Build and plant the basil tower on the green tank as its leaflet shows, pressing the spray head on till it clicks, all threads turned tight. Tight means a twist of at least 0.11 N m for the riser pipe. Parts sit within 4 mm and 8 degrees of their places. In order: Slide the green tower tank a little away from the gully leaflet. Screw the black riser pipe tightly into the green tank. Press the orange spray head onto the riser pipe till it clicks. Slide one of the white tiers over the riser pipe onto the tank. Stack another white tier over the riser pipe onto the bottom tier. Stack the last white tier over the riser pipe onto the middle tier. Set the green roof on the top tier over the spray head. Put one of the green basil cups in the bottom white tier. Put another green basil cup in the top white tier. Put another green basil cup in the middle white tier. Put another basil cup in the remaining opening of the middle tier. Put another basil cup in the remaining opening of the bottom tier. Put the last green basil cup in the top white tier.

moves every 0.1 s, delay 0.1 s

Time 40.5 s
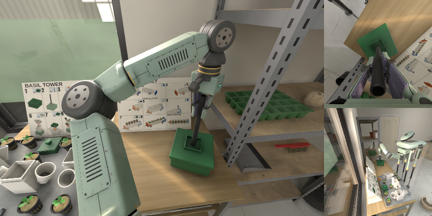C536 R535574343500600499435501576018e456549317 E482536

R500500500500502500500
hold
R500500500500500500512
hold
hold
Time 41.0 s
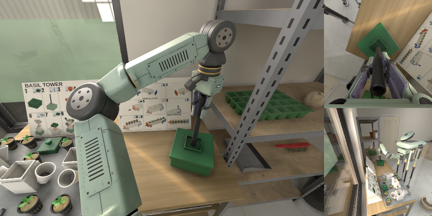C536 R535574343500600499445501583019e457550318 E482536

hold
R500500500500496500500
R500500500500478500500
R500500500500458500500
R499499500500447500500e494477485
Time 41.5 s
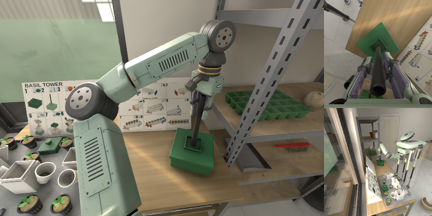C536 R535574343500600499435501576030e457549317 E482536

R500500500500444500500
R500500500500444500500
R500500500500444500500e498488492
R500499500500443500500e498494495
R500500500500444499500e499499499
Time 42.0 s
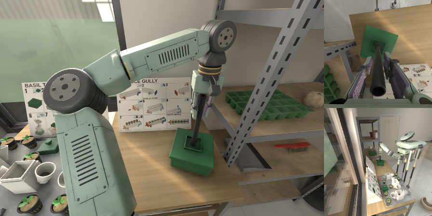C536 R535574343500600500400500490030e455539310 E482536

R500500500500445500500e499501500
R500500500500445500500e500502501
R500500500500444500500e500502501
R500500500500444500500e500502502
R500500500500444500500e500499500
